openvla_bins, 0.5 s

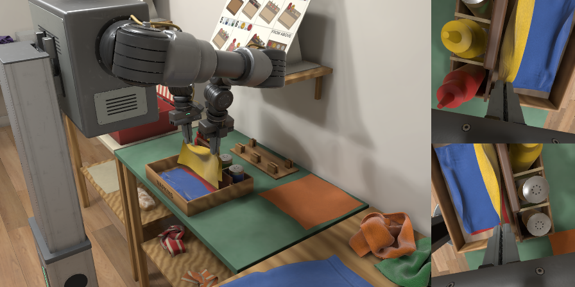R -4 22 1483, -6 82 57, 84 -26 47, 2. L -102 -13 1636, 10 93 34, -84 26 -47, 3. Base. Camera 842, -3 -90 -44

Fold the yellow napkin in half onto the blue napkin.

129 131 129 129 129 126 4 130 132 131 138 135 113 9 128 128 128
